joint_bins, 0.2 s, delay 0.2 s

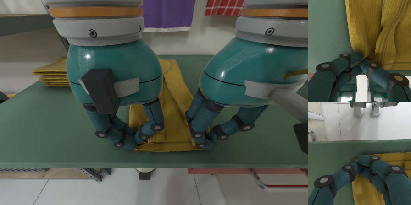R joints 86 50 -86 132 79 -78 10, 286 -95 883, -1 0 -100, -2 100 0, 0, tips 0 -5 146, 12 5 146, -12 5 147. L joints 94 39 -91 125 -97 73 16, 286 35 883, -2 -1 -100, 0 -100 1, 0, tips 0 8 145, 12 -5 147, -12 -2 146. Torso joints 484. Base. Head 0 42. Camera 191 0 1047, 74 0 -67, 0 -100 0

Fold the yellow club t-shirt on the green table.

132 133 135 124 141 127 118 0 128 128 128 128 128 128 128 128 128 132 133 135 124 140 131 118 0 128 128 128 128 128 128 128 128 128 128 128 128 128 128 128
